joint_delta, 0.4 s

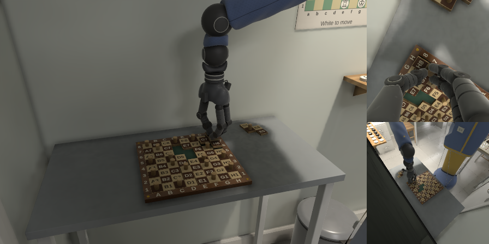R joints 108 39 -121 107 -67 7 -34, 745 -239 52, 1 0 -100, -99 -17 -1, 1, tips 0 -11 176, 15 11 178, -15 14 178. Torso joints 627. Camera 96 300 514, 75 -49 -45, -56 -83 -2

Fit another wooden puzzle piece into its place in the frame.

R496501499500503497494499t500502499i500499500m500499499
